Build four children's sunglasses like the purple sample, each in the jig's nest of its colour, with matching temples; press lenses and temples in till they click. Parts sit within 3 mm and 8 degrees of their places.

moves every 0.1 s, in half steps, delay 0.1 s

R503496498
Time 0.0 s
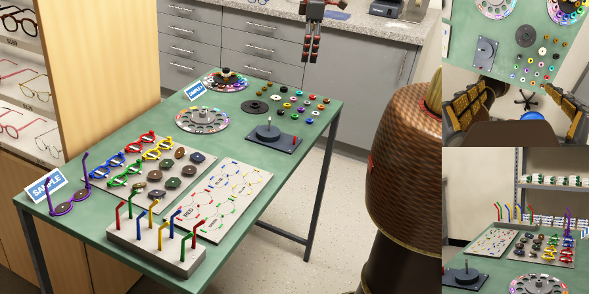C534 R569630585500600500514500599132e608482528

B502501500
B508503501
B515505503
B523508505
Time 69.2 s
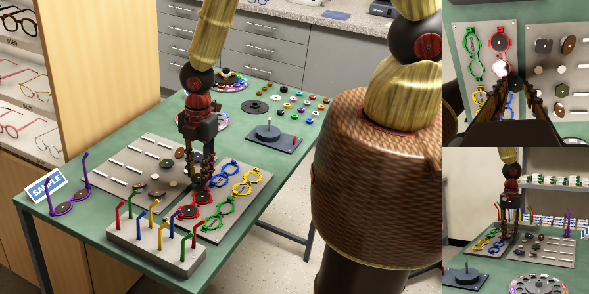C534 R490677483502600499414503550035e525510480

R602498493496500495500
R599498493
R583500492499500496500
R565502495499500496500
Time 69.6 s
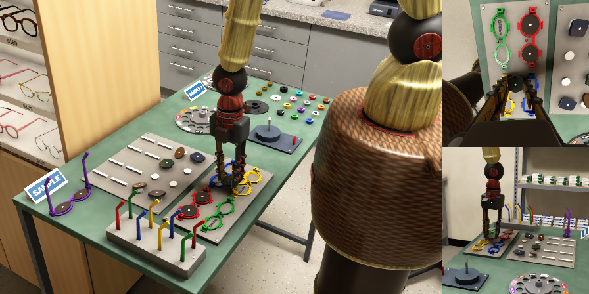C534 R510677481504600497414505550035e531506480

R537506499
R520510499
R506506501499500498500
R503500500
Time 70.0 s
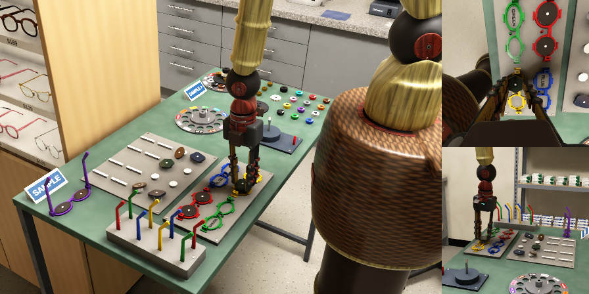C534 R515679481506600497414507550035e531508480

hold
hold
R503504500
R501512502500502500500e478516502
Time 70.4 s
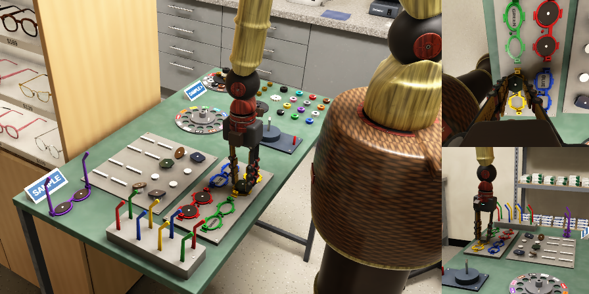C534 R515679481506600496414507550035e531508480

R501514502
R500508503
R502504503
R501498502500500503500
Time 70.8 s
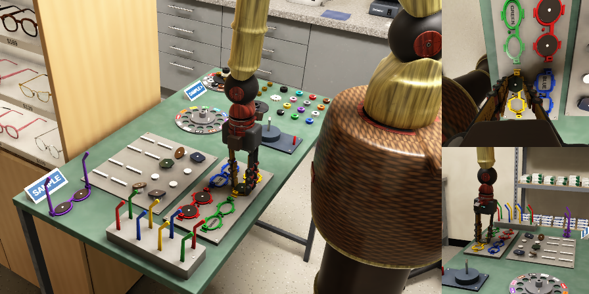C534 R515682481507600496414507551035e528510481

R503498500503500508500
R503500500507500512510
R504500499506500511506
R503498500
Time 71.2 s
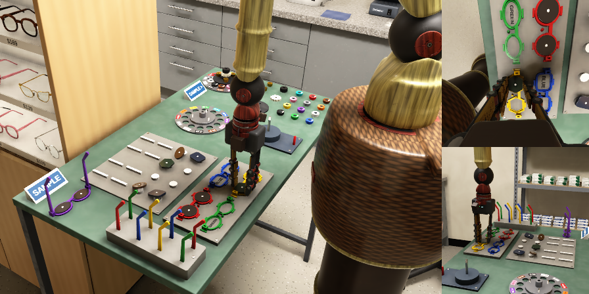C534 R515682481500600500414500551035e527509479

hold
hold
R504498502
hold
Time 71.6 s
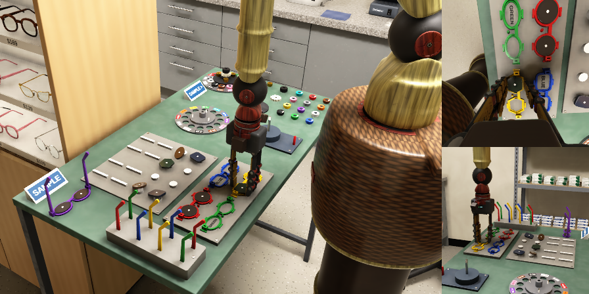C534 R515682481500600500414500551041e527509479

R503490500
R503484500500500500481
R503486500
hold
